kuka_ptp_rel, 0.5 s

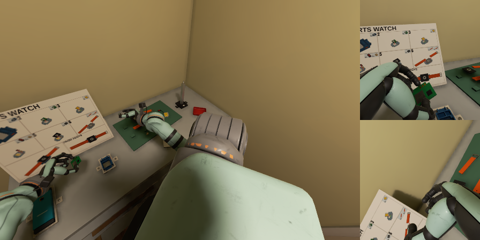R joints -6 13 15 124 32 -47 124, 468 -359 1015, 88 46 5, 43 -77 -47, 30, tips 13 10 91, 13 68 92, 6 36 62. L joints 47 19 -48 86 61 -45 59, 492 -110 950, -17 -68 -71, -93 35 -12, 17, tips 14 -18 91, 14 -59 92, 5 -37 56. Torso joints 311. Base. Head -67 46. Camera 55 -75 1440, 23 -64 -74, -92 -39 6

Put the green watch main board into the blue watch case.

R: PTP_REL {A1 2.10, A2 -0.19, A3 1.90, A4 -2.82, A5 -24.38, A6 -18.34, A7 12.08}
R: GRIP(30.6)
L: PTP_REL {A1 5.46, A2 -11.26, A3 -7.60, A4 -11.25, A5 -10.67, A6 -11.04, A7 5.30}
L: GRIP(2.1)
L: SET_thumb({thumb_x -0.8, thumb_y -1.2, thumb_z -0.9})
